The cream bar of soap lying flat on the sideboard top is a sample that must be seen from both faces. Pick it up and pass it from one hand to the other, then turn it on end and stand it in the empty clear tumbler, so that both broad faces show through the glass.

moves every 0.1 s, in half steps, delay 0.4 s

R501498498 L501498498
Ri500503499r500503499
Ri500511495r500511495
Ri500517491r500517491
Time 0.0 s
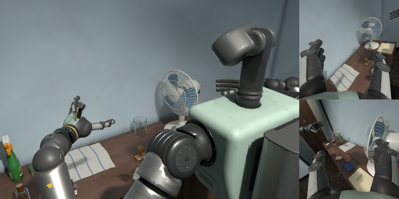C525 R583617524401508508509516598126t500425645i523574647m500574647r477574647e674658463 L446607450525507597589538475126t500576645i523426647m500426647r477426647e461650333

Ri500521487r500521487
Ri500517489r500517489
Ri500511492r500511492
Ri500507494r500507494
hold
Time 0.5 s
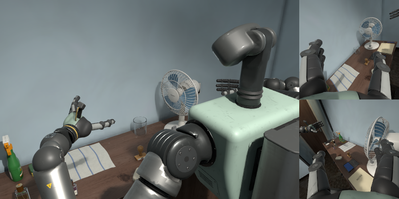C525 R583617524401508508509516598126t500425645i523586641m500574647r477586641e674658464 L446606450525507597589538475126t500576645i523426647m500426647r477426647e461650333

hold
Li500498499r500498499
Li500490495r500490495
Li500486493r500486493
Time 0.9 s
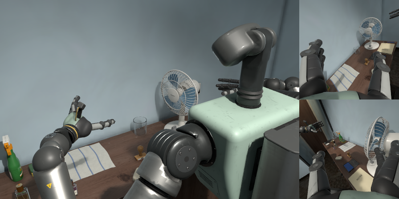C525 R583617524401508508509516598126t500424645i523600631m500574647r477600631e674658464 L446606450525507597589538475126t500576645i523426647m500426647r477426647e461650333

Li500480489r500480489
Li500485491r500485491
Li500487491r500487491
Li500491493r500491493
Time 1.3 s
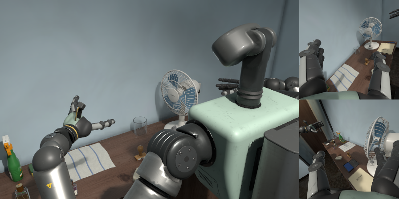C525 R583617524401508508509516598126t500424645i523602629m500574647r477602629e674658464 L446606450525507597589538475126t500576645i523421644m500426647r477421644e461650333

hold
hold
Rt500504500m500496500 L507510501t500496500m500504500
Rt500507500m500493500 L518528507t500493500m500508500
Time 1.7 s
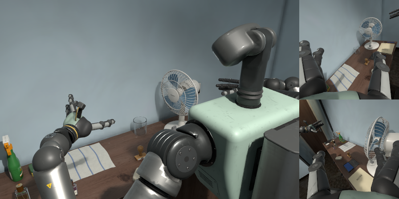C525 R583617524401508508509516598126t500424645i523602629m500574647r477602629e674658464 L446606450525507597589538475126t500576645i523402633m500426647r477402633e461650333

Rt500510500m500490500 L530550515t500490500m500510500
Rt500511500m500490500 L539568522t500489500m500510500
Rt500509500m500490500 L546580526492502501500t500491500m500510500
Rt500508499m500490499 L549586528479506503500t500492500m500511500
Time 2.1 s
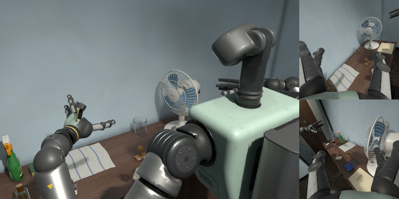C525 R583617524401508508509516598126t500425645i523602629m500573647r477602629e674658464 L446607450525507597589538475126t500575645i523398630m500427647r477398630e462651333

Rt500506499m500489499 L548588527471508504500t500494500m500511500
Rt500506500m500489500 L547590524466508503500t500494499m500510500
Rt500507500m500489500 L547590524463506500500t500494499m500504500
Rt500508500m500489500 L547588524461502496500t500493499m500504500
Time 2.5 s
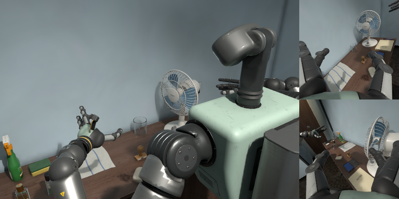C525 R583617524401508508509516598103t500438646i523602629m500559647r477602629e674658464 L455624456526511596589537472103t500562646i523398630m500441647r477398630e469657333

Rt500508500m500489500 L546586523461500496500t500496500m500501500
Rt500509500m500489500 L544586522461498496500t500495501i500501501m500515499r500501501
Rt500509500m500495500 L540584521461496496500t500501500i500500499m500501500r500500499
Rt500509500m500496500 L536582520463492497500t500498500
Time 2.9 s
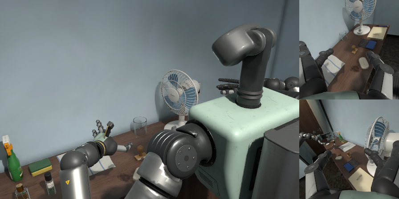C525 R583617525401508508509516598083t500445645i523602629m500545647r477602629e674658464 L466644462531535588586529459086t500555645i523398630m500451647r477398630e462652334

Rt500509499m500498500 L533580517463490497500t500497500i500499499m500499500r500499499
Rt500509499 L530578517463490497500m500497500
Rt500503499m500494499 L524570515467490499500t500497500i500497498r500497498
Rt500512498i500498502m500479495r500498502 L521562512472490500500i500496497r500496497e487514571
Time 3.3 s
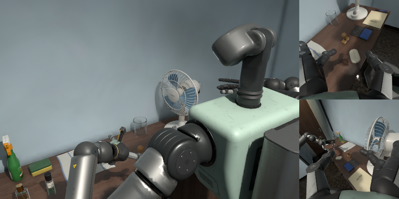C525 R583617525401508508509516598065t500453645i523602629m500535646r477602629e674658464 L474662467531555577588514454075t500552645i523398630m500459647r477398630e451645342

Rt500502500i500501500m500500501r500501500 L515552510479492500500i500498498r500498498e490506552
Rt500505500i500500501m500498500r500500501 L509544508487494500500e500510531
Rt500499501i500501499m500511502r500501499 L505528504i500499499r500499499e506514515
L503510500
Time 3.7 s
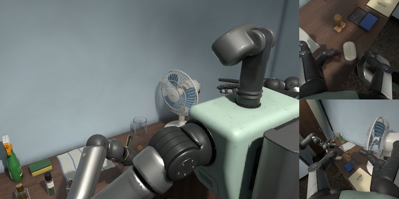C525 R583617525401508508509516598052t500462644i523602629m500531646r477602629e674658464 L481681471527575561591500460077t500549645i523399631m500454647r477399631e445647358

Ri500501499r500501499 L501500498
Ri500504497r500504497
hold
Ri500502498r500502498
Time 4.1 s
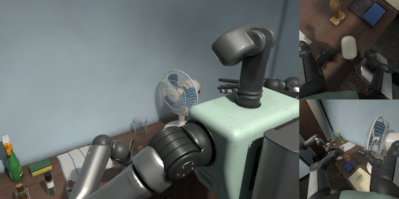C525 R584617525401508508509516598043t500467644i523602629m500527646r477602629e674658463 L483689473525580555593496463077t500549645i523399631m500454647r477399631e444649366

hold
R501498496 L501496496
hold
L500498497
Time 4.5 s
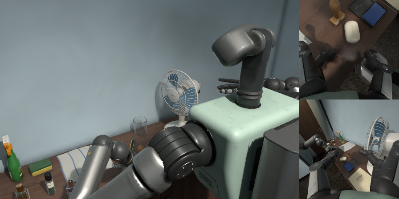C525 R584617525401508508509516598050t500465645i523603629m500533646r477603629e674658464 L483689473525580555593496463077t500549645i523399630m500454647r477399630e444649366

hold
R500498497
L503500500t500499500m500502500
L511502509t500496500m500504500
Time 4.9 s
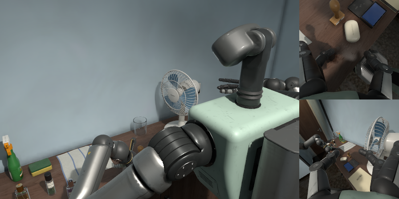C525 R584617524401508508509516598050t500465645i523603629m500533646r477603629e674658463 L483689473525580555593496463077t500549645i523399630m500454647r477399630e444649365

L519504521
L525506532t500496500m500503500e499506544
L532512540t500499500i500499499m500505500r500499499e500506552
L529520546499496502500t500489499i500501501m500520497r500501501e512518557
L528526544496494502500t500500499i500499499m500500499r500499499
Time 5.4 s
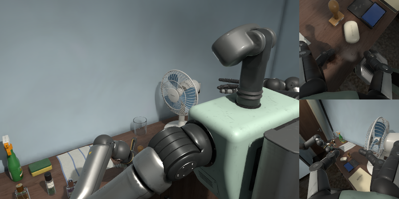C525 R584617524401508508509516598050t500465645i523603629m500533646r477603629e674658464 L484689475525580555593496463074t500547645i523399630m500456647r477399630e445650367

L520530538t500500499i500498498m500495500r500498498
L512532529497496500500t500503500
L506530521497494500500
L504524517499496502500i500497497r500497497
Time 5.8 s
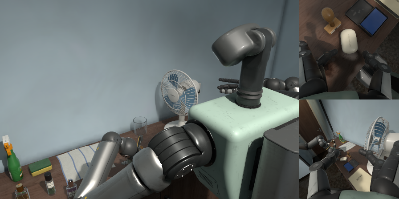C525 R584617524401508508509516598050t500465645i523603629m500533646r477603629e674658463 L491693484524580555593496465057t500542645i523400631m500467646r477400631e446653377

L502518510e516516506
L502512504e517516501
L500506500
hold
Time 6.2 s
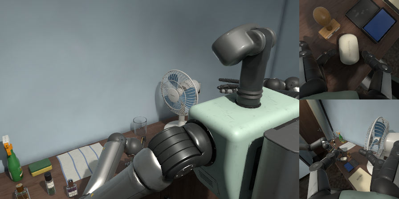C525 R584617524401508508509516598050t500465645i523603629m500533646r477603629e674658463 L493700490522582553595496468067t500544645i523400631m500458646r477400631e450658385

hold
hold
R493502486 Lt500498500i500498498m500502500r500498498
R487506476 Lt500495500m500505500
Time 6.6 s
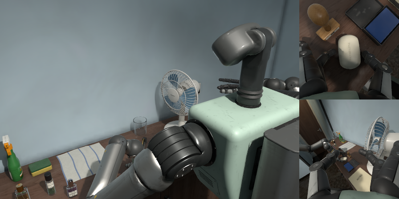C525 R584617524401508508509516598050t500465645i523603629m500533646r477603629e674658463 L493702492521582553595496468068t500544645i523400631m500458646r477400631e453661386

R483506470500498500500
R482508469500494497500 Lt500495500m500505500
R474512465500492497500 Lt500495500m500505500
R467514464498488496500 Lt500495500m500505500
R462516465498486496500 Lt500495500m500505500
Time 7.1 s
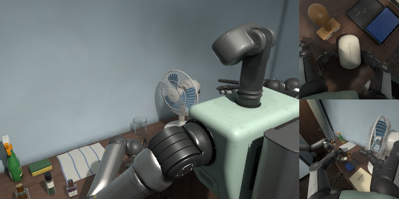C525 R582618522401508508509516598050t500465645i523603629m500533646r477603629e673659462 L493702492521582553595496468065t500542645i523400632m500460646r477400632e453661386

R459518465497488497500 Lt500498500
R453520468497488497500 Lt500492499i500499499m500513498r500499499
R451520472497486497500 Lt500486497i500502502m500522494r500502502
R447522479495488496500 L500486497t500483496i500506504m500525493r500506504
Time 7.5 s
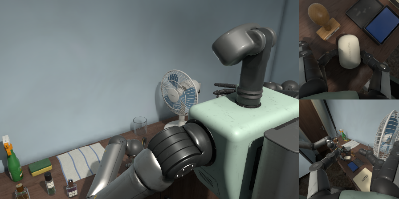C525 R578620516400509503505516599050t500465645i523603629m500533646r477603629e672661461 L493702492521582553595496468056t500538645i523400632m500465646r477400632e453661386

R446522486494492498500 L500472494503500500500t500482496i500507505m500525493r500507505
R447520489496494499500 L498458493509506502500t500482496i500506505m500525493r500506505
R445520490494496500500 L498452490516514506500i500507504r500507504
R444520498494498500500 L496450489523520507500i500507504r500507504
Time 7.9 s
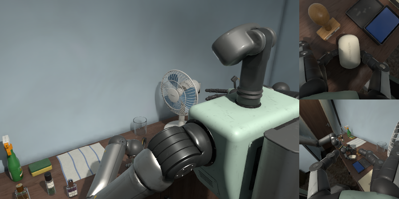C525 R567625509401512492494519598050t500465645i523603629m500533646r477603629e670661464 L493702492521582553595496468051t500536645i523402633m500467646r477402633e453660386

R443520502494500500500 L496448489526522506500i500506504r500506504
R444518505494502500500 L496450492526522506500i500507504r500507504
R444520505493504502500 L497450495526524506500
R444520508493506502500 L494450495528524508500i500503501r500503501
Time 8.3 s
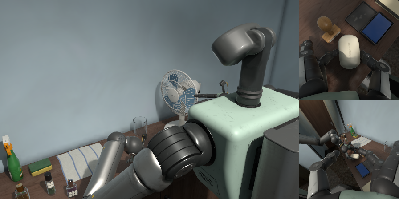C525 R554630507402512486489523597050t500465645i523603629m500533646r477603629e666662470 L493695491522579557593500463049t500535645i523409639m500468646r477409639e451658384

R445518509493508502500 L491448498528522508500i500502501r500502501
R446518512492510504500 L492448501528522508500
R446516512492510504500 L490450505525524508500i500503501r500503501
R446516512492510504500 L487450510525524508500
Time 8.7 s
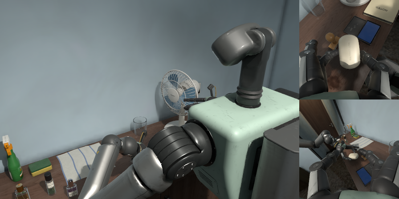C525 R542635508402511486489528595050t500465645i523603629m500533646r477603629e658666474 L492684489529568567585513449049t500535645i523418644m500468646r477418644e448655374

R444516513492512504500 L483450514526524509500
R444516513492516504500 L482454519526524509500
R447514513490518502500 L481456526525524508500
R447514513490518502500 L479460532525522508500
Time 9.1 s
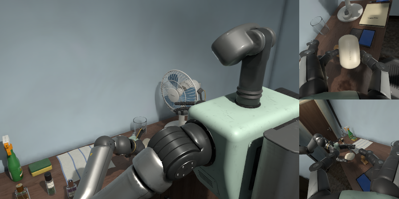C525 R529639511401508491494534594050t500465645i523603629m500533646r477603629e649671475 L490673490537556574574530440049t500535645i523420644m500468646r477420644e446652367

R447514513490518502500 L475466536526522509500
R451512511490518502500 L474472541526524509500
R455508509492518504500 L474474543526524509500
R458508509492518504500 L474478546525522511500
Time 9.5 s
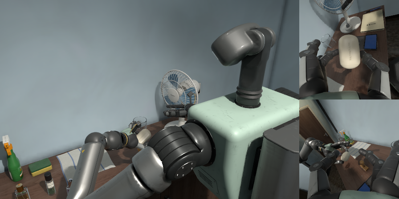C525 R517643514400505501503540592050t500465645i523603629m500533646r477603629e638676472 L486663495547545576560546435049t500535645i523422645m500468646r477422645e444650369

R459508508492516504500 L472482549525520511500
R462506507493512502500 L472484549525520511500
R467504508494510500500 L472488549525520511500
R472502505497508500500 L475490545521518510500
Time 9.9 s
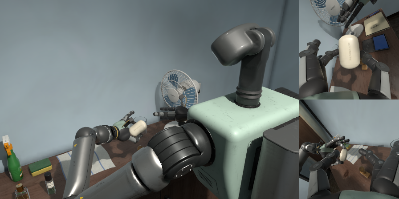C525 R505646517401504513514546588050t500465645i523603629m500533646r477603629e627680467 L480656504558534574545563436049t500535645i523422645m500468646r477422645e443649377

R478502505 L479492540515514507500
R482500503 L484492531509506505500
R485498503 L489494525505502504500
R492498501 L495498512
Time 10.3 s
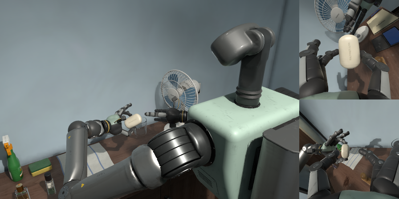C525 R497648519403504522521551583050t500465645i523603629m500533646r477603629e618683462 L474653514567525570530577444049t500535645i523422645m500468646r477422645e441645391

hold
L503498497500500500500
hold
hold
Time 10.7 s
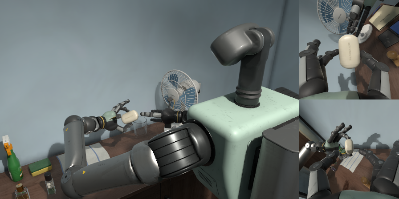C525 R492649521403504524523551583050t500465645i523603629m500533646r477603629e613683461 L470652522571522567523582448049t500535645i523422645m500468646r477422645e441641401

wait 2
R504498501 L506498500
hold
R506498500
hold
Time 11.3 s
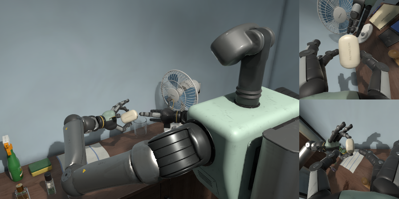C525 R491649521403504524523551583050t500465645i523603629m500533646r477603629e613683462 L470652522571522567523583448049t500535645i523422645m500468646r477422645e441641401

hold
hold
R490502502499502502500t500503500m500497500
R481508504t500502500i500499501r500499501
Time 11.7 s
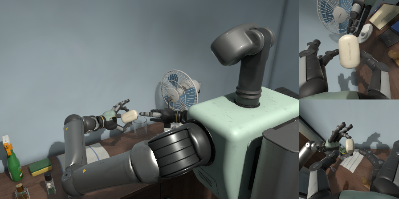C525 R491649521403504524523551583050t500465645i523603629m500533646r477603629e613683462 L470652523571522567523583448049t500535645i523422645m500468646r477422645e441641402

R471508507500502503500t500507499i500496503m500489498r500496503
R469504508500504503500t500502500i500499500m500498500r500499500
R471502507t500503500m500496500
R476500506i500502498m500502501r500502498
R483500504i500501500r500501500
